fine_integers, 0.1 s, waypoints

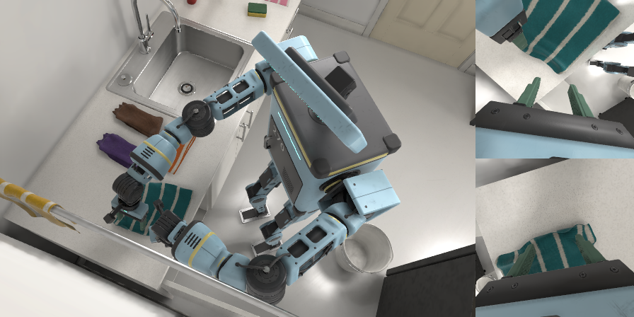R 631 5 960, 19 20 -96, 73 -68 0, 79. L 518 107 1012, 6 -13 -99, -99 13 -8, 55. Base. Camera 469 400 2173, -21 -38 -90, -94 33 7
63120,464,96047,-27564,-12031,-3911,7903,51788,10655,101166,20378,-23300,2101,5525,0,0,0

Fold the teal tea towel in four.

62485,-31,96347,-27575,-12035,-3932,7503,51849,10571,101102,20183,-23487,1963,5525,-13,-2,-2
